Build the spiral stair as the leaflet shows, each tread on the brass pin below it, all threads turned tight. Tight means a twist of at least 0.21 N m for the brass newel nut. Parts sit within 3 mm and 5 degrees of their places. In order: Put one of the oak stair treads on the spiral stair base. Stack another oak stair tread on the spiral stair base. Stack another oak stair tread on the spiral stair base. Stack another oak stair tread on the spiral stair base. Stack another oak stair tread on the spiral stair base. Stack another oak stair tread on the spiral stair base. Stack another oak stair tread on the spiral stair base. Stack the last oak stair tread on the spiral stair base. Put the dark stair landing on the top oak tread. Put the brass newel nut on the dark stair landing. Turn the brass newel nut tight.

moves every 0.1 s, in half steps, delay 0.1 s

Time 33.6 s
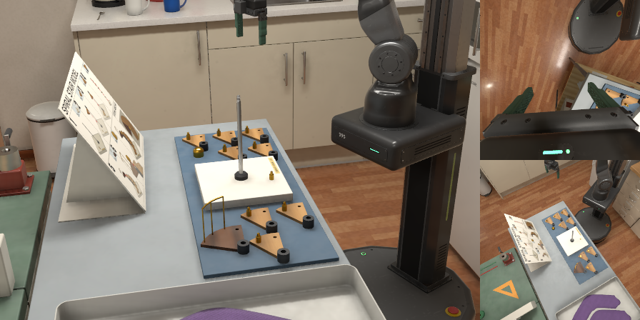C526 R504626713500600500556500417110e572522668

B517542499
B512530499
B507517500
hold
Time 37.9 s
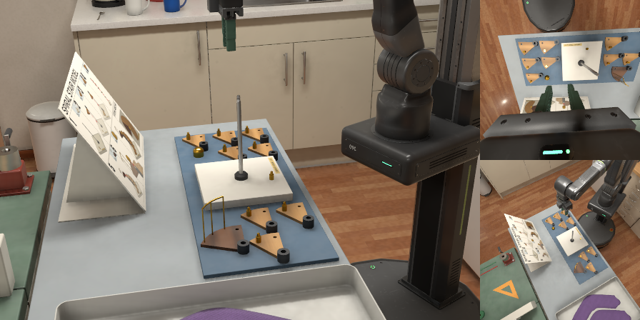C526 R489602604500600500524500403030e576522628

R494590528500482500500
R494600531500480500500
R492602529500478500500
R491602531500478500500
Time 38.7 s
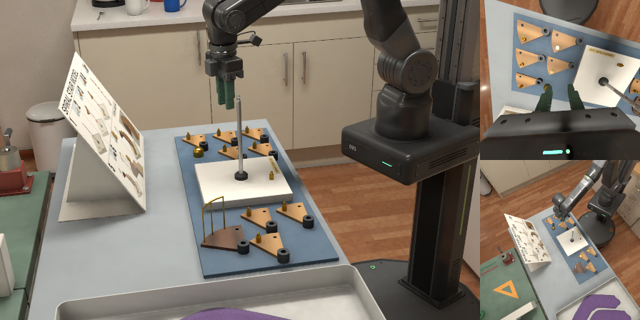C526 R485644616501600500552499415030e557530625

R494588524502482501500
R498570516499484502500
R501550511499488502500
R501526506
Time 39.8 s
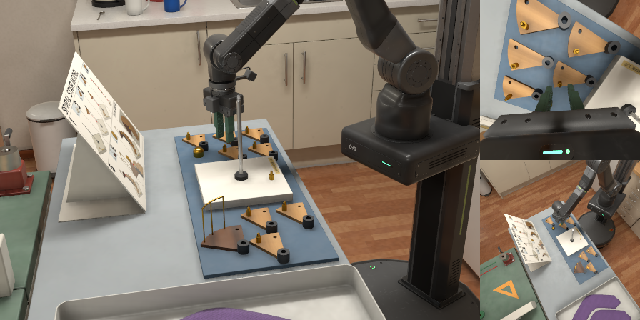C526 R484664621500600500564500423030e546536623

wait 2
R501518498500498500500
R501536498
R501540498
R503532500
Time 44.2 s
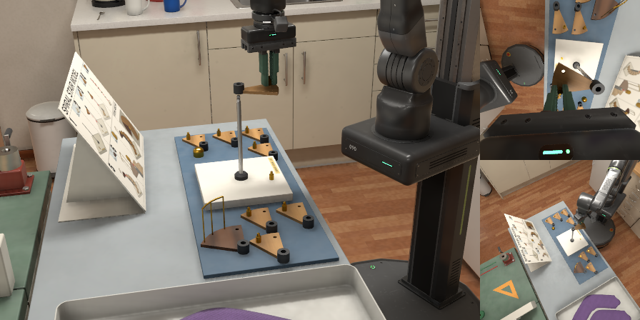C526 R512614582500600500406500465010e586520625

hold
R500500503
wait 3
R500512500
R500524500
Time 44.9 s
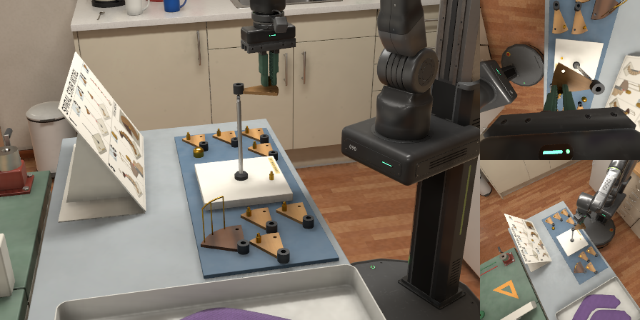C526 R511614582500600500406500465010e585520625

R500528500
R502530501
R502546501
R502566501
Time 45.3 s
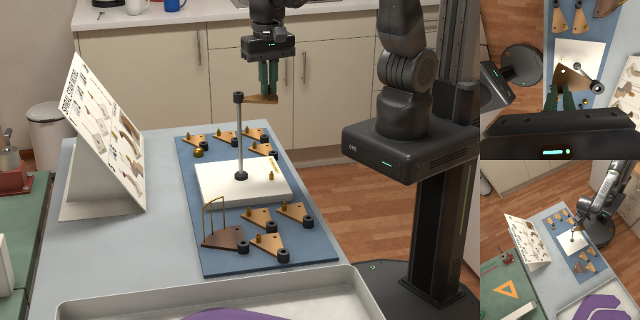C526 R511621582500600500406500465010e582521623

R502576501
R502580501
R502580501
R502580501
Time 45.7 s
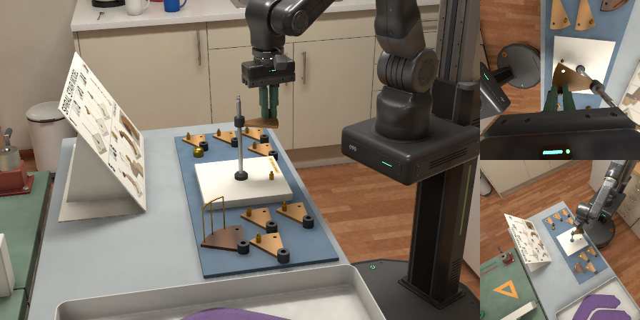C526 R511638582500600500406500465010e575524616

R502578501
R502578501
R502570501
R502562501
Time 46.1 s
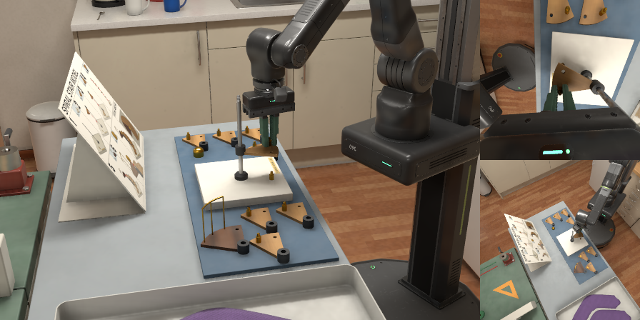C526 R511655582501600500406501465010e567529609

R502544501
R502526501
R502510501
hold
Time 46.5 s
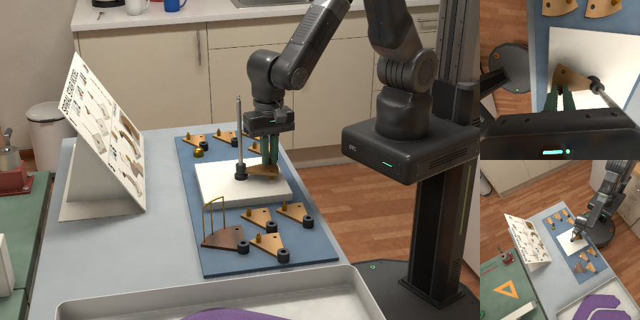C526 R511664582500600500406500465010e563532606

hold
R502498501500500500500
hold
hold
hold
R502500501500500500520
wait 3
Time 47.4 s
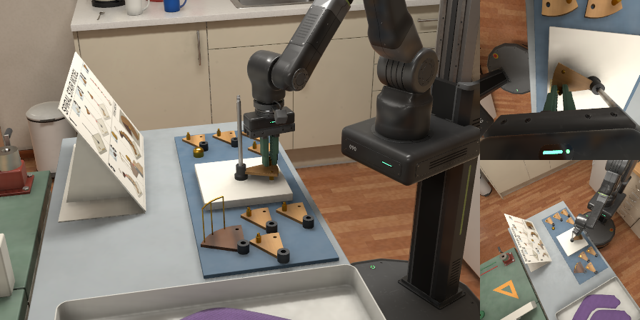C526 R511664582500600500406500465010e563532606

hold
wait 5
R502496501
hold
hold
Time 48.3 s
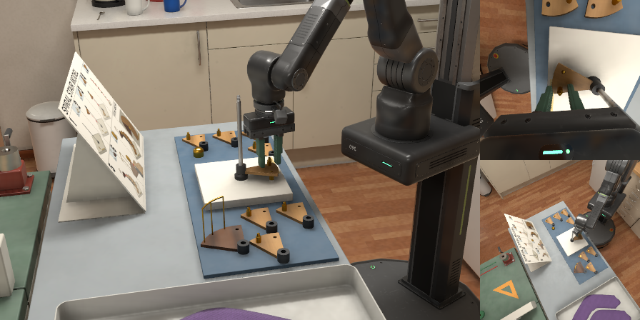C526 R511663582500600500406500465030e563532606

hold
R502474501
R502450504500494500500
R500448520500470500500
R495466536500448500500
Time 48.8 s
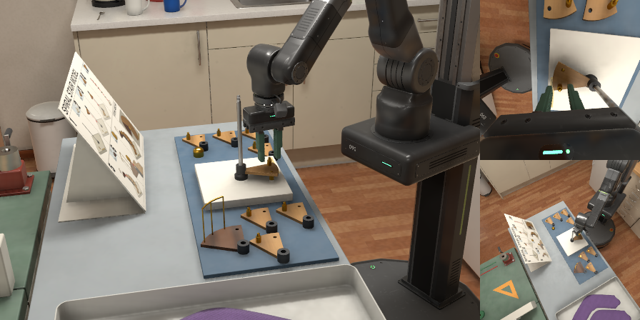C526 R511657582500600500408500461030e568529610

R492482547500438500500
R491492554500434500500
R491500557500434500500
R491504557500434500500
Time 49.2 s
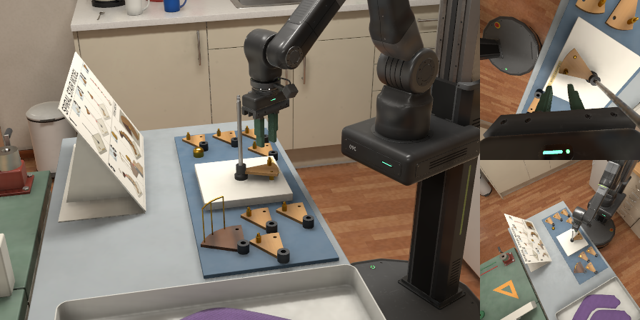C526 R509654593500600500435500424030e568527616

R493508555502434501500
R491508554502436501500
R491510554500436500500
R493512555500434500500
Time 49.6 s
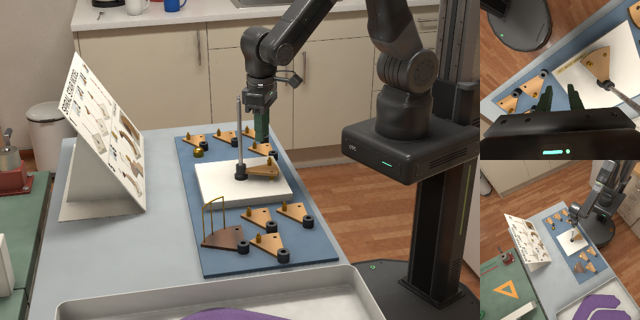C526 R507655604500600500478500403030e566527620

R493512555502434501500
R492512552502434501500
R492516552500434500500
R492520549500436500500
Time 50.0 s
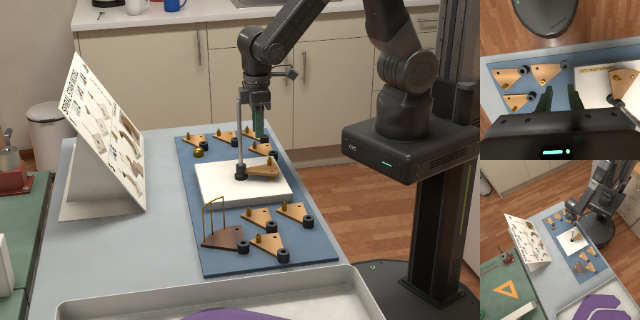C526 R505658616500600500527500404030e562528624

R494524544502440501500
R497526533502446501500
R498518519500468500500
R499506507500488500500
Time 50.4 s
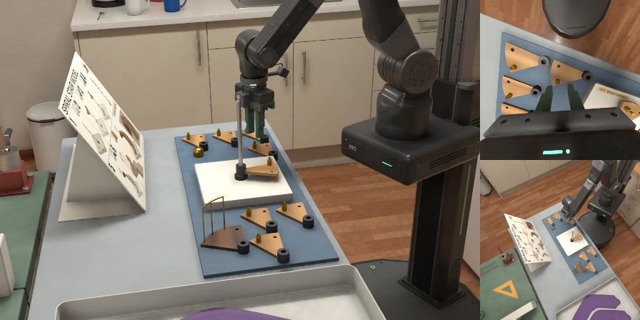C526 R503664624500600500563500423030e557530626

hold
hold
hold
hold
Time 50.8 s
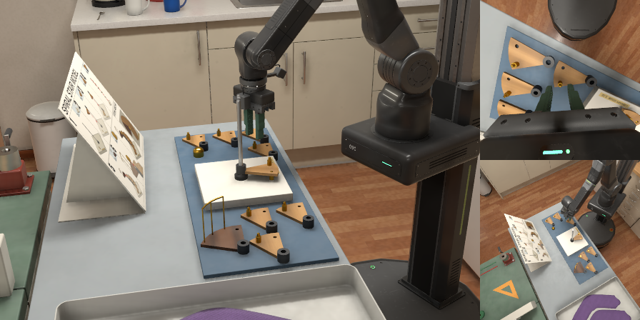C526 R503664625500600500565500424030e557530626

R501498498
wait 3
R501518498
R501538498
R501542498
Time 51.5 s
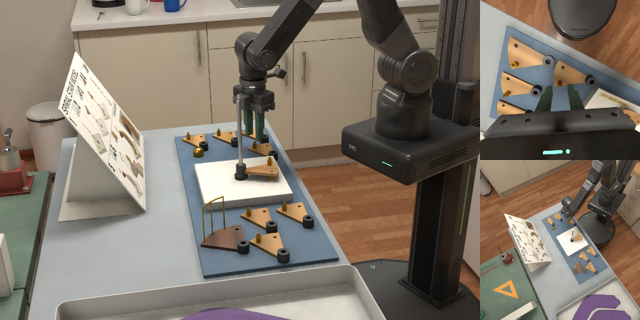C526 R503667624500600500565500424030e554532624

R503532500
R503516500
hold
hold
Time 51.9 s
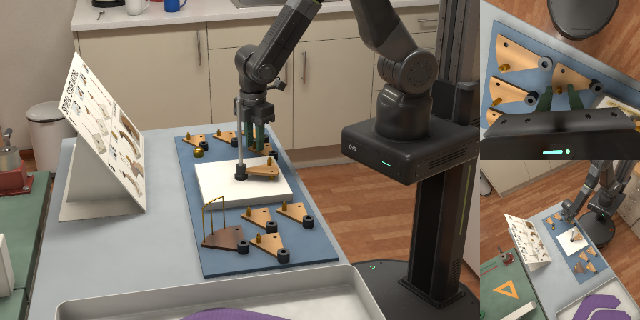C526 R503672624500600500565500424030e550534623

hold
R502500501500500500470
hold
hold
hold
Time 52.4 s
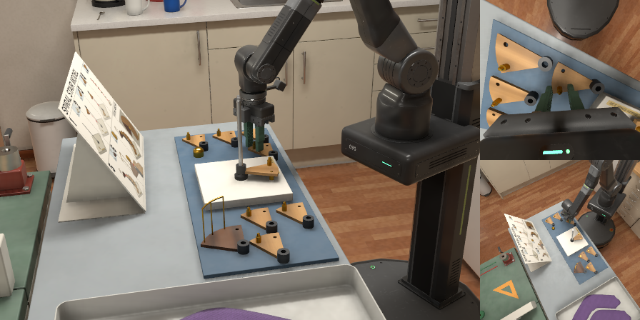C526 R503672624500600500565500424026e550534623

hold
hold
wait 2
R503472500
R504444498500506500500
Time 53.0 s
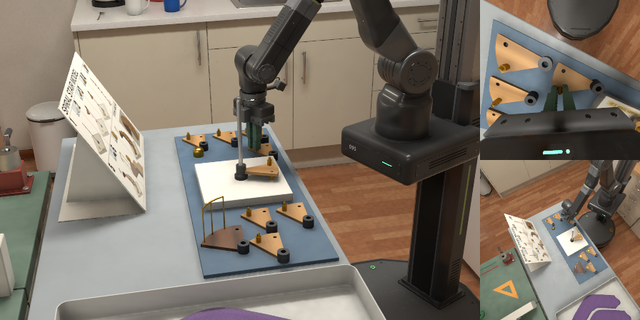C526 R503671624500600500565500424010e552533624

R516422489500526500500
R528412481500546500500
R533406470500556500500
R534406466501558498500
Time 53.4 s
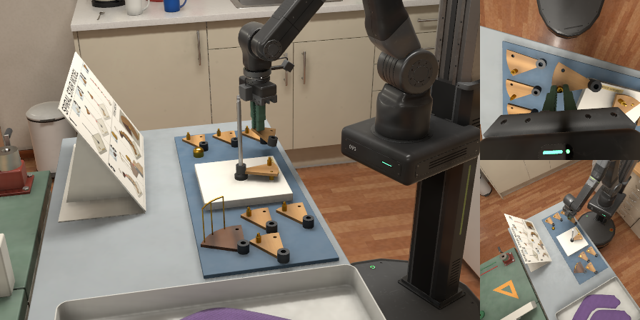C526 R508652620499600500540500408010e569524627

R530406458501560498500
R526406454500560500500
R519408449500560500500
R512410446498560499500
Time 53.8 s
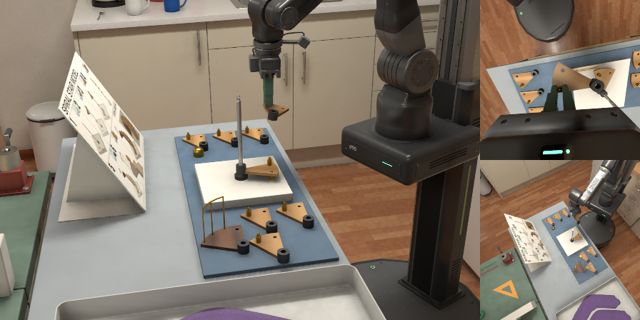C526 R513632611499600501497501400010e585520631

R501414440498560499500
R490420434500560500500
R476432433500556500500
R465450437498552499500
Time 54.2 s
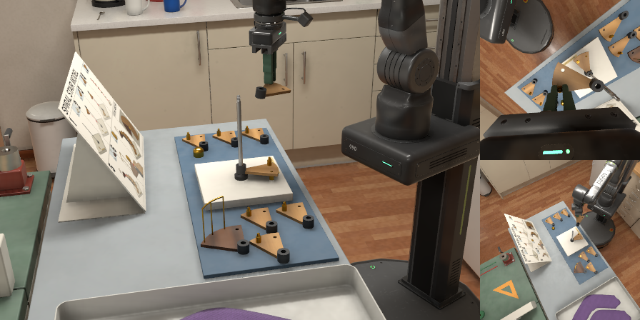C526 R511615597500600501455501411010e589519631

R467480454498540499500
R475504470499526502500
R488510486499514502500
hold
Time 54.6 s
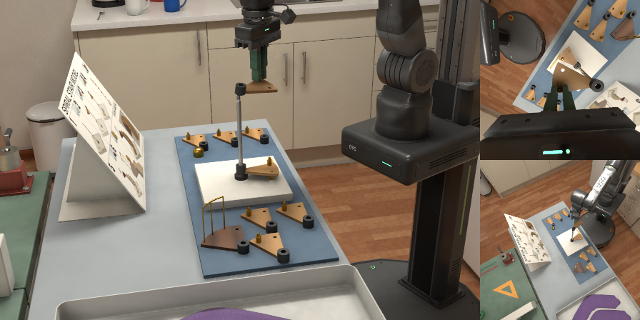C526 R506614590500600500436500423010e583521626

hold
hold
hold
R500498500493500492500
